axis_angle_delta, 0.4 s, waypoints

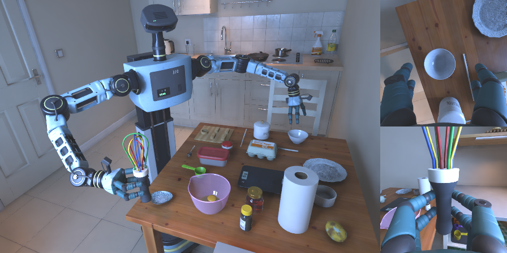R 521 -365 283, 77 64 0, 64 -77 0, 21, tips 19 -19 130, 19 19 130, -19 19 130, -19 -18 130. L 450 636 168, 27 6 -96, 25 -97 1, 112, tips 19 66 131, 19 -65 131, -19 -66 131, -19 66 131. Base. Camera 1118 -574 788, -74 50 -45, 59 80 -7

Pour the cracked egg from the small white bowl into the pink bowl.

right position: -0.3 -0.5 0.0; rotation: 0.92 -0.39 0.01 0.3; gripper: 0.6; thumb: 0.0 2.8 -1.4; index: 0.0 -4.4 -3.3; middle: 0.1 -4.4 -3.2; ring: 0.0 4.3 -3.1
left position: -0.2 -0.4 0.4; rotation: 0.94 -0.33 -0.01 0.2; index: 0.0 0.0 0.0; middle: 0.0 0.1 0.0; ring: 0.0 0.0 0.0
base: -4.0 -4.0 -9.4
